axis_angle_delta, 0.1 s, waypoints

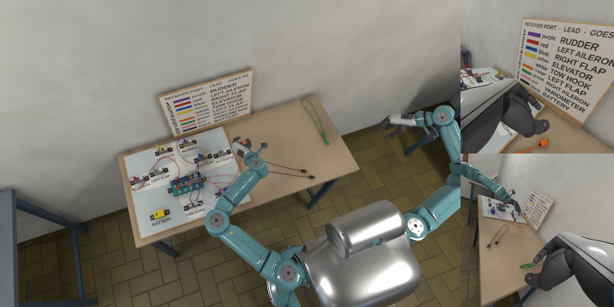R 474 -389 242, -4 31 -95, 75 64 18, 15, tips 15 26 124, 15 68 126, 7 44 74. L 696 176 150, 68 -45 -58, -55 -83 0, 14, tips 15 -26 124, 15 -68 126, 7 -43 74. Base. Camera 97 422 1356, 41 -12 -90, -32 -95 -2

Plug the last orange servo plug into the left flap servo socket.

right position: 0.0 -0.1 0.0; rotation: -0.22 0.34 -0.91 0.6; gripper: 1.5; thumb: 0.0 -0.1 0.1; index: 0.0 0.0 0.0; middle: 0.0 0.0 0.0
left position: -0.3 0.0 -2.6; rotation: 0.00 0.02 -1.00 1.3; gripper: 1.4; thumb: 0.0 -0.1 0.1; index: 0.0 0.0 0.0; middle: 0.0 0.0 0.0
base: 0.0 0.0 0.0
